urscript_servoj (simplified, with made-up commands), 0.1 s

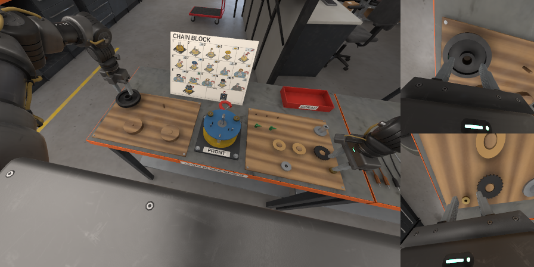R joints 110 67 -128 117 -69 -2 -136, 402 -461 64, 0 0 -100, 100 5 0, 42. L joints 100 41 -128 59 -67 22 -72, 599 506 75, 0 0 -100, -3 -100 0, 58. Torso joints 796. Base. Camera 117 13 589, 51 10 -86, 19 -98 0
right: servoj([1.9251, 1.1773, -2.2411, 2.0414, -1.2063, -0.0321, -2.3776])
right: rq_move(157)
left: servoj([1.7511, 0.7232, -2.2280, 1.0357, -1.1683, 0.3847, -1.2517])
left: rq_move(120)
set_torso([0.796])
set_base([0.000, 0.000, 0.0000])

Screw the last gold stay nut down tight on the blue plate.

right: servoj([1.8835, 1.2394, -2.2229, 1.9926, -1.2095, -0.0587, -2.6366])
left: servoj([1.7535, 0.7221, -2.2298, 1.0312, -1.1707, 0.3885, -1.2553])
set_torso([0.794])
